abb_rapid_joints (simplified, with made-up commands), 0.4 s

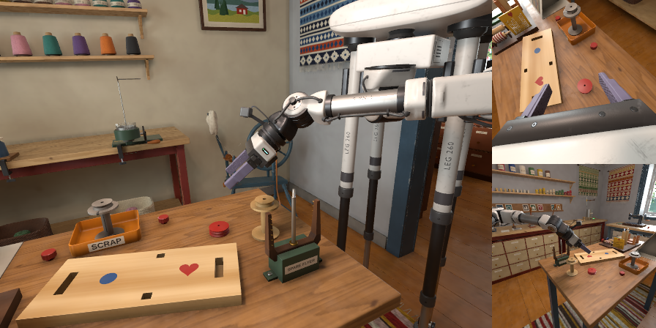R joints -55 98 90 134 121 48 -52, 704 -184 166, 56 -50 -66, -67 -74 -1, 90. Torso joints 637. Base. Camera 1096 280 385, -66 -69 -30, -71 70 -5
MoveAbsJ [-55.1,97.9,90.4,133.8,121.5,48.2,-52.2], v10, fine, tool0;
g_MoveTo 90.0;
Set_torso [637.1];
Set_base [0.0,0.0,0.0];

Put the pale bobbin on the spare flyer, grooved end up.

MoveAbsJ [-68.7,96.2,93.7,143.9,124.3,44.5,-48.8], v200, fine, tool0;
Set_base [-0.1,0.2,0.0];
